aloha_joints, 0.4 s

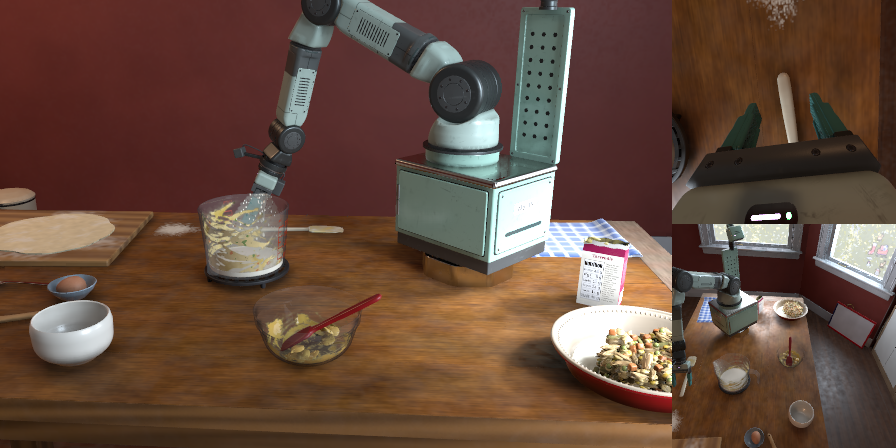R joints 74 57 3 108 -60 -14 -152, 212 -516 805, 34 -28 -90, -64 -77 0, 69. Camera 1091 841 1324, -62 -72 -32, -76 65 0
[1.296, 0.991, 0.046, 1.891, -1.039, -0.240, -2.653, 0.73]

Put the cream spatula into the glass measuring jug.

[1.281, 1.019, 0.035, 1.866, -1.027, -0.245, -2.653, 0.73]
